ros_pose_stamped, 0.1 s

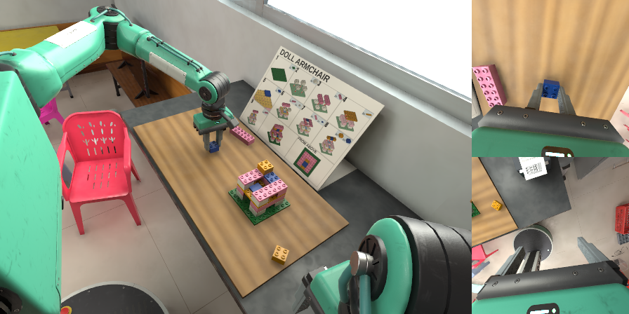R 443 -334 268, 0 0 -100, 0 -100 0, 110. L 532 295 42, 1 1 -100, -99 -11 -1, 31. Base. Camera 288 -346 642, 34 64 -69, 92 -39 8
right_pose: {position: {x: 0.4427, y: -0.3336, z: 0.2679}, orientation: {x: 1.000, y: 0.000, z: -0.001, w: 0.000}}
right_gripper: {position: 0.1100}
left_pose: {position: {x: 0.5322, y: 0.2948, z: 0.0419}, orientation: {x: -0.745, y: 0.667, z: -0.001, w: 0.006}}
left_gripper: {position: 0.0306}
base: {forward: 0.0000, left: 0.0000, turn_left: 0.000}

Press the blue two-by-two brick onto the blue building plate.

right_pose: {position: {x: 0.4422, y: -0.3334, z: 0.2682}, orientation: {x: 1.000, y: 0.000, z: -0.001, w: 0.000}}
left_pose: {position: {x: 0.5392, y: 0.2754, z: 0.0657}, orientation: {x: -0.748, y: 0.664, z: -0.003, w: 0.006}}
left_gripper: {position: 0.0000}
